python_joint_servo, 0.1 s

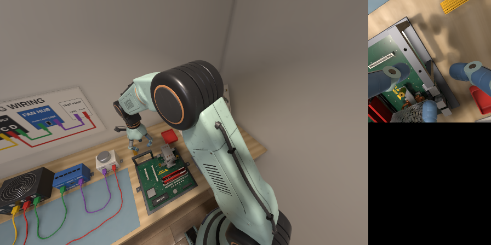R joints -21 28 92 -2 54 81, 490 191 149, -1 1 -100, 51 -86 -2, 50, tips 0 -33 147, 29 17 146, -28 17 146. Torso joints 292. Base. Camera 43 171 697, 63 -33 -70, -47 -88 0
arm.servo_j([-0.361, 0.495, 1.599, -0.032, 0.939, 1.409])
arm.gripper.move(0.050)
arm.move_thumb(0.000, -0.033, 0.147)
arm.move_index(0.029, 0.017, 0.146)
arm.move_middle(-0.028, 0.017, 0.146)
torso.move(0.292)
base.move(0.000, 0.000, 0.000)

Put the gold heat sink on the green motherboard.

arm.servo_j([-0.367, 0.642, 1.447, -0.035, 0.938, 1.614])
arm.move_index(0.028, 0.016, 0.146)
arm.move_middle(-0.028, 0.016, 0.146)
